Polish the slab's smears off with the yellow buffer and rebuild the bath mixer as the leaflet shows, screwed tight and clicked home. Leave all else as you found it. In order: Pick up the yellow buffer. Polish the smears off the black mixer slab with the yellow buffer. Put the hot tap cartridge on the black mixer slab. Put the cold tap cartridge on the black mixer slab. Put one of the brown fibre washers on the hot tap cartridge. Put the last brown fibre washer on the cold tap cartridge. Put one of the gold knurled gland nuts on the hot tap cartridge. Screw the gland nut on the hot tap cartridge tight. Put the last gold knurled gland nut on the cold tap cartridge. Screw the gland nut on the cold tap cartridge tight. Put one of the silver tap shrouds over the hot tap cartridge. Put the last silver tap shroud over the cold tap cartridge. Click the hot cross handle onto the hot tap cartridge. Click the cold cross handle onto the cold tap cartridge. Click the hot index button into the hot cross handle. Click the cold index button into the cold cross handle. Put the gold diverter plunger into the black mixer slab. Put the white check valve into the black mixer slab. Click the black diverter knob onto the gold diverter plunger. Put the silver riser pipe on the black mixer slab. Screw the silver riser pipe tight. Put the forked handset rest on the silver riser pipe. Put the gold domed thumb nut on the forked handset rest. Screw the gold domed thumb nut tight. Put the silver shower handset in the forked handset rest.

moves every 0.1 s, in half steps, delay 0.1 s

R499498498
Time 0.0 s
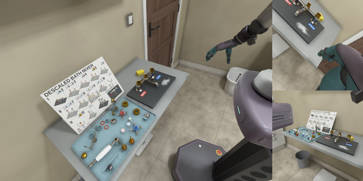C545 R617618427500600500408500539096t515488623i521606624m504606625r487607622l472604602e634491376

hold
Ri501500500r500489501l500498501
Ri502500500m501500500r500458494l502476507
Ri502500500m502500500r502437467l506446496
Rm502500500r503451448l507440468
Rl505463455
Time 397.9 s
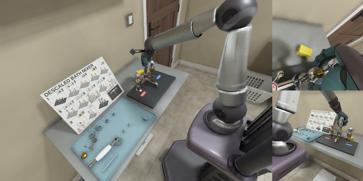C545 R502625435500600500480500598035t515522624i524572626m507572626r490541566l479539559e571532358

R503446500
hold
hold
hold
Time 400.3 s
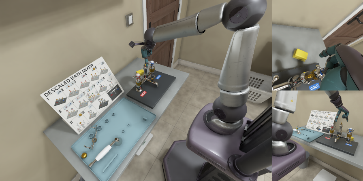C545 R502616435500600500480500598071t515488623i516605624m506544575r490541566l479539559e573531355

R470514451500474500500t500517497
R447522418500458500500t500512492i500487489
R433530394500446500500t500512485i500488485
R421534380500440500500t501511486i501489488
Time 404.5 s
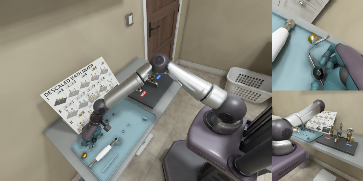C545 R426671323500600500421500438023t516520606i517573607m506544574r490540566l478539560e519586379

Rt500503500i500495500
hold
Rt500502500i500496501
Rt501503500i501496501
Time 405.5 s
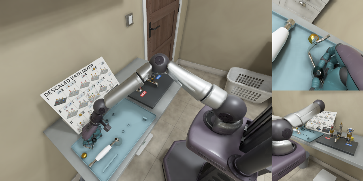C545 R426671323500600500421500438012t517527606i518565607m506544572r490540563l479539557e519586379

R503488500m500500497r500500497
R503478500m500500497r500500497l501501498
R503470500i501493498m500500497r500500497l500500498
R510466513500504500500
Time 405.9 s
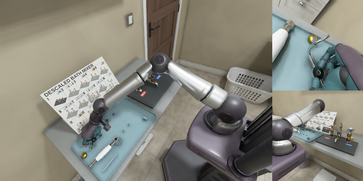C545 R426669323500600500421500438012t517527606i518565607m506544568r490540560l479540555e519585379

R526464538500506500500i501492497m500500497r500501497l500500498
R547458567500512500500
R563452592500514500500
R573448605500516500500m500501498r500501499l500501499e591446558
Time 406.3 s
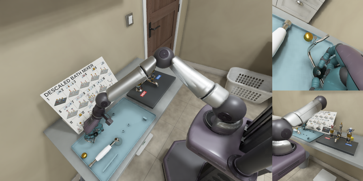C545 R430663330500600500419500442012t517528607i517565608m506544565r490541557l479540552e524580382

R577446610500518500500e600450557
R578446611500518500500
R578446611500518500500r499501499l500501499
R578446611500518500500
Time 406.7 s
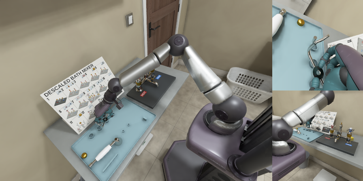C545 R443654348500600500413500451012t517528607i517565608m506545563r490541556l478541551e540570391

R578446611500518500500
R578444611500518500500
R578444611498518499500e607478525
R578446611500518497500e605484521
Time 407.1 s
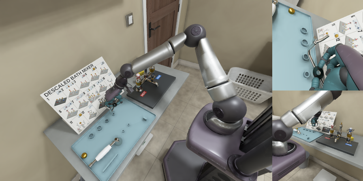C545 R455645367499600500408499460012t517528607i517565608m506545563r490542556l478541551e559563397

R578446611500518497500
R578446611500516500500
R578446611500516500500
R578446611500518500500
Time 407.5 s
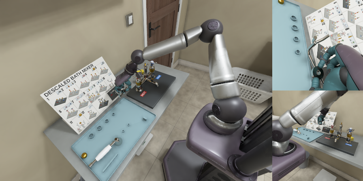C545 R468636386500600500405500470012t517528607i517565608m506545563r490542556l478541551e577560400

R577446610501518498500
R577446610500518500500e576498496
R577444610500518500500e571502497
R578444611500518500500e565504495
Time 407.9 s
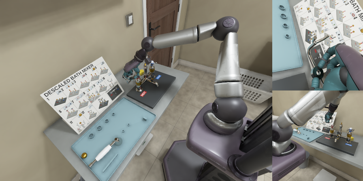C545 R481627405499600500402500480012t517528607i517565608m506545563r490542556l478541551e592559399

R578446611500518500500e556502493
R577446610501518498500e549504492
R577446610501518498500
R564464593500516500500
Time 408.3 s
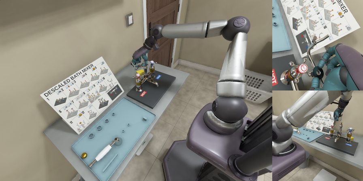C545 R494618425500600500400500491012t517528607i517565608m506545563r490542556l478541551e602559398

R548498565
R526520535500506500500
R512520514
hold
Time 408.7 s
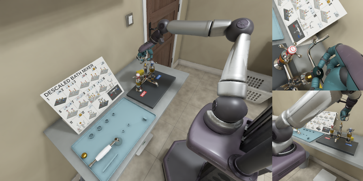C545 R502617436499600500400499497012t517528607i517565608m506545563r490542556l478541551e607561398

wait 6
R500498497
hold
hold
R500512497
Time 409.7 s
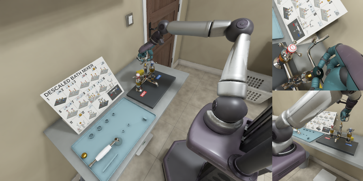C545 R502618436500600500400500497012t517528607i517565608m506545563r490542556l478541551e607562398

R498524496
R498532496
R500528497500498500500
R501526498
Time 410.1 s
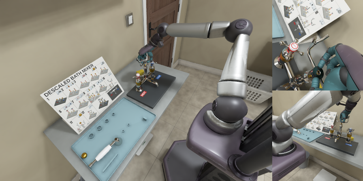C545 R501622436500600500400500497012t517528607i517565608m506545563r490542556l478541551e607562399

R501526498
R500518497
hold
hold
